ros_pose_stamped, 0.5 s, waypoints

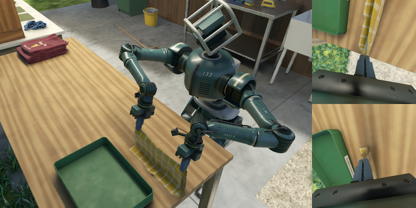R 489 -20 126, 30 -1 -95, -95 0 -30, 2. L 485 285 122, 29 1 -96, -96 -1 -29, 2. Base. Camera 947 667 926, -50 -60 -62, -77 63 0
right_pose: {position: {x: 0.4890, y: -0.0202, z: 0.1260}, orientation: {x: -0.699, y: 0.699, z: -0.111, w: 0.104}}
right_gripper: {position: 0.0019}
left_pose: {position: {x: 0.4853, y: 0.2853, z: 0.1222}, orientation: {x: -0.702, y: 0.697, z: -0.100, w: 0.106}}
left_gripper: {position: 0.0021}
base: {forward: 0.0000, left: 0.0000, turn_left: 0.000}

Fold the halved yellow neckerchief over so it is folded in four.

right_pose: {position: {x: 0.4468, y: -0.0243, z: 0.0860}, orientation: {x: -0.688, y: 0.688, z: -0.165, w: 0.160}}
right_gripper: {position: 0.0001}
left_pose: {position: {x: 0.4431, y: 0.2812, z: 0.0822}, orientation: {x: -0.690, y: 0.688, z: -0.155, w: 0.161}}
left_gripper: {position: 0.0031}
base: {forward: -0.0001, left: 0.0001, turn_left: 0.000}
